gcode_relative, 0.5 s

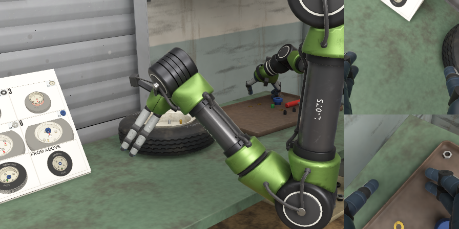R 793 -523 35, 49 -42 -77, -74 -66 -11, 70, tips 0 -44 146, 12 43 147, -12 43 147. L 499 296 152, 58 10 -81, 43 -88 20, 126, tips 0 75 146, 12 -74 146, -12 -74 146. Base. Camera -339 933 505, 72 -63 -29, -66 -75 -4

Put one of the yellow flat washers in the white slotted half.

T1 G91 G1 X-5.2 Y32.8 Z0.2 A0.0 B0.0 C0.0 S69.5
T1 M100 (middle) 0.0 -1.1 0.3
